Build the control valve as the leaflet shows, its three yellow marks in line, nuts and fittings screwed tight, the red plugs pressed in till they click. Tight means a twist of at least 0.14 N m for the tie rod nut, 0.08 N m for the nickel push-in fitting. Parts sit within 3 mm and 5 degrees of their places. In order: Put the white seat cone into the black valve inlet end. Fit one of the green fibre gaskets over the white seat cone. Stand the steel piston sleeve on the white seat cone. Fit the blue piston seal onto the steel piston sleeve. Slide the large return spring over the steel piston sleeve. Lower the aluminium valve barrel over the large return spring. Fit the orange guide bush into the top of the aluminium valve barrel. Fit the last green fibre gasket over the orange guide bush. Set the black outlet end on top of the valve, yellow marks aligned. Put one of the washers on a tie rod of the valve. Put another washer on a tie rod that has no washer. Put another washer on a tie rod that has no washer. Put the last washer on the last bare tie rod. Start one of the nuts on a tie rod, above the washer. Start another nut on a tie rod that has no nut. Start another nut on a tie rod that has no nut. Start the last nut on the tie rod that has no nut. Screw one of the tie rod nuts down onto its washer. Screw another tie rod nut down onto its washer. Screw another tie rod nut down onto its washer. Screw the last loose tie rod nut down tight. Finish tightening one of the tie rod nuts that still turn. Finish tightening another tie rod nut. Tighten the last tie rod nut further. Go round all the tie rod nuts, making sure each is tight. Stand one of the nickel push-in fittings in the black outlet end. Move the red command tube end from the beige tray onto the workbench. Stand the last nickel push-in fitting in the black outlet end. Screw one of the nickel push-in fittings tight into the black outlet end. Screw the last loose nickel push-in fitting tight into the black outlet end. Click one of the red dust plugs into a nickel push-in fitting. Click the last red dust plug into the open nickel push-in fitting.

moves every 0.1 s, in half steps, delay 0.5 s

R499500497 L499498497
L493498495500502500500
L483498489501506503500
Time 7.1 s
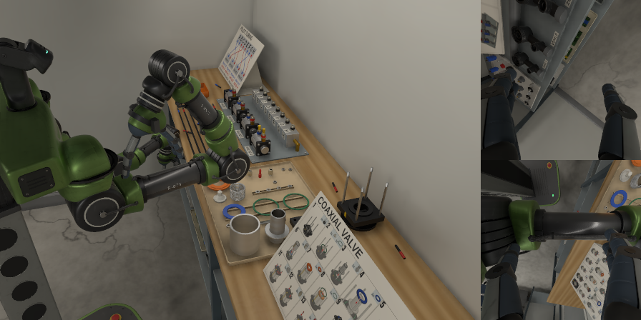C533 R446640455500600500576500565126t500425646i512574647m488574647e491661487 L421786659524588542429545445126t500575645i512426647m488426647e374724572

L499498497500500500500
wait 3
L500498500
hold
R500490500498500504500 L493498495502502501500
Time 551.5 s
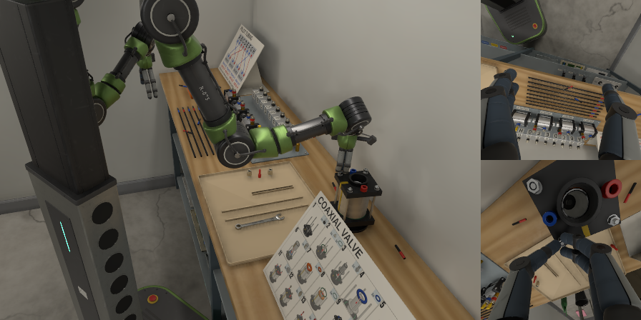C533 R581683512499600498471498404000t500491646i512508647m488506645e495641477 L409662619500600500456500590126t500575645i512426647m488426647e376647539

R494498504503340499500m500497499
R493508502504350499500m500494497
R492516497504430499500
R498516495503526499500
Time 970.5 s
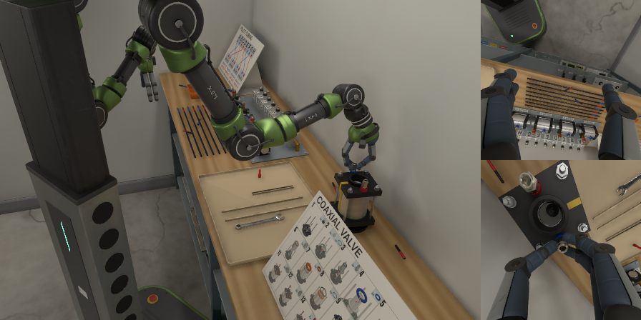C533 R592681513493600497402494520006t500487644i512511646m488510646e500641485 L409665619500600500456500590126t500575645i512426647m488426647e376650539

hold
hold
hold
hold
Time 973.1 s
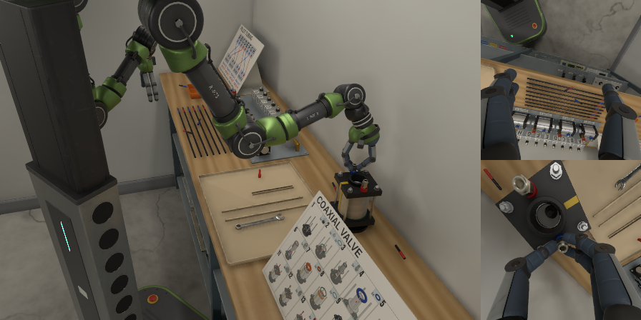C533 R592682513492600497406493534006t500488644i512511646m488510646e502640486 L409665619500600500456500590126t500575645i512426647m488426647e376650539

hold
hold
hold
hold
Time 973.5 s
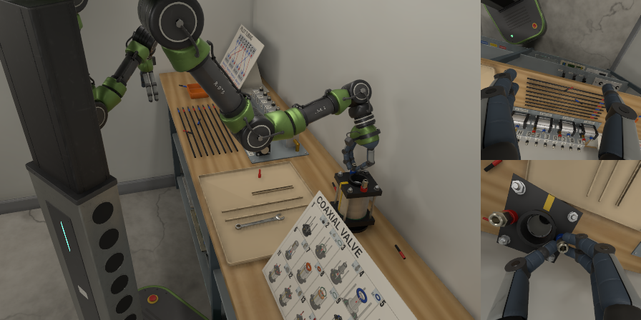C533 R592682513491600502440493580006t500488644i512511646m488510646e507636490 L409665619500600500456500590126t500575645i512426647m488426647e376650539

R498498499t500507497i500491496m500495498
Rt500502499i500497499m500498499
R498494499t500499500i500501500m500501500
R498490499t500498500i500502500m500502500
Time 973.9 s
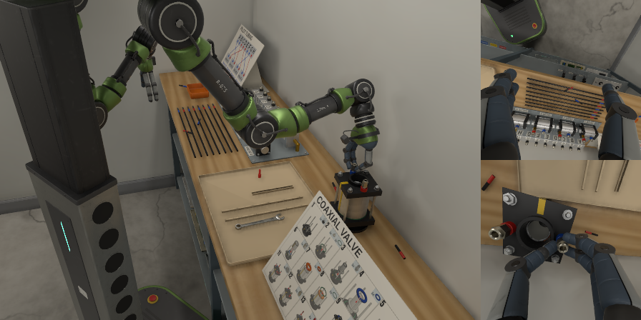C533 R592682513492600503453493588006t500488644i512511646m488510646e510634491 L409665619500600500456500590126t500575645i512426647m488426647e376650539

R496478499t500497500i500503500m500503500
R496466499t500496500i500504500m500504500
R496460499t500494501i500506500m500508500
R498464499
R498474499m500505500
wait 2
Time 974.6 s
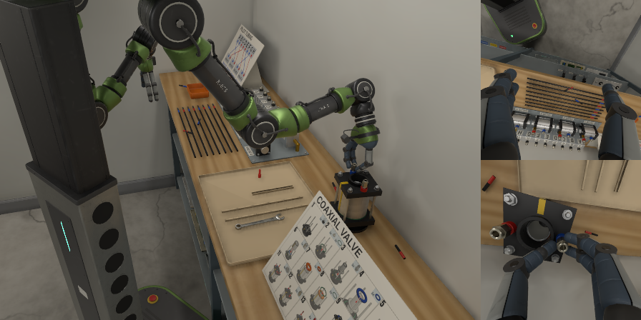C533 R592681513491600503452493588011t500485645i512514647m488513646e510634491 L409665619500600500456500590126t500575645i512426647m488426647e376650539

hold
hold
hold
hold
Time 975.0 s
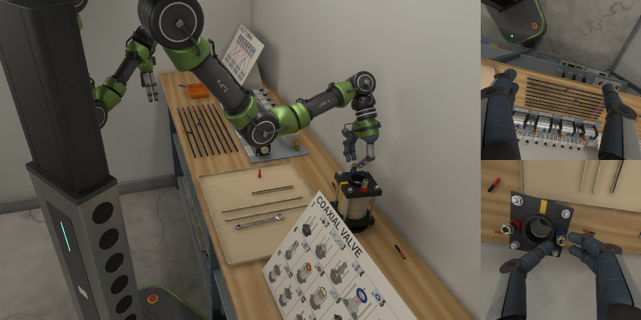C533 R592676513492600503452493588023t500480645i512520647m488520646e510634491 L409665619500600500456500590126t500575645i512426647m488426647e376650539

R496496499
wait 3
Rt500509500i500491500m500491500
Rt500511500i500489500m500490501
Rt500510500i500489500m500489500
hold
hold
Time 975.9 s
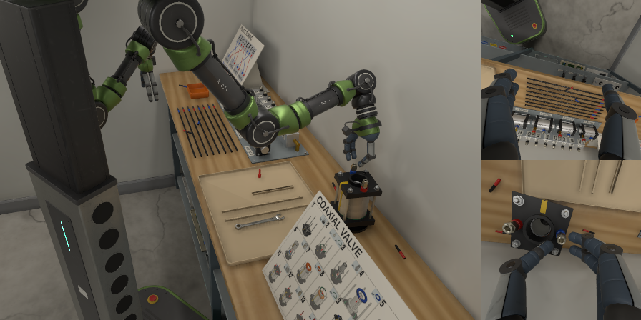C533 R592675513491600503452493588024t500479645i512520647m488520646e511634491 L409665619500600500456500590126t500575645i512426647m488426647e376650539

hold
hold
hold
hold
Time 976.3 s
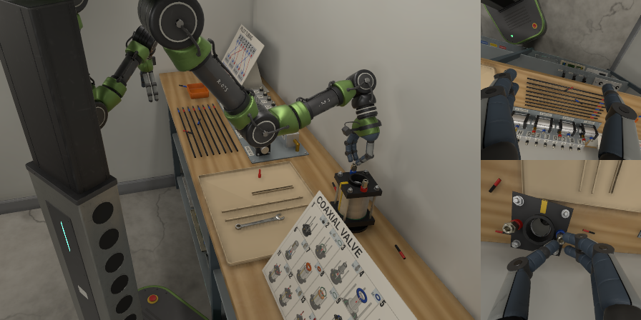C533 R592675513491600503452493588004t500489646i512510647m488511647e511634491 L409665619500600500456500590126t500575645i512426647m488426647e376650539

R497494497501492498500
R496490492501480498500
R494480485501458496500
R494474479502438494500
R495472473503422492500
R493478470503412491500
R494488468503408491500
